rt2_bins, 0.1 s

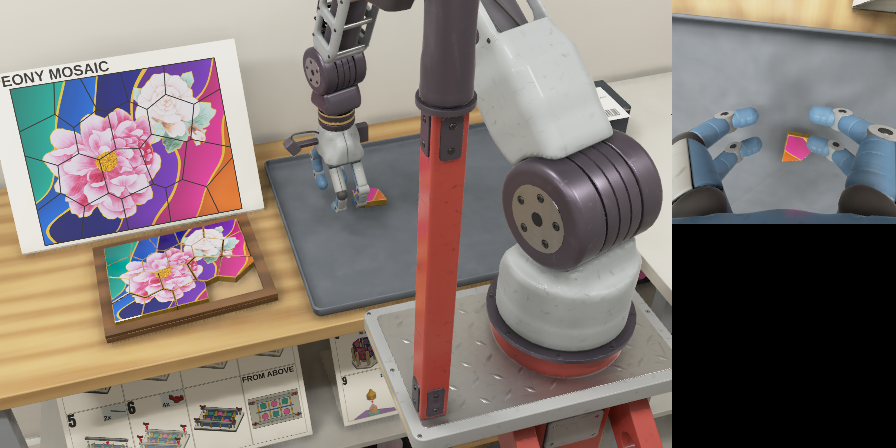R 703 151 47, 0 0 -100, 99 11 0, 50, tips 18 -33 132, 18 33 133, -18 33 132, -18 -33 133. Base. Camera -400 414 903, 76 -17 -63, -25 -97 -4

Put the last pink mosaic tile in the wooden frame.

0 133 117 126 130 128 118 154 128 128 128 128 128 128 128 128 128 128 128 128 128 128 128
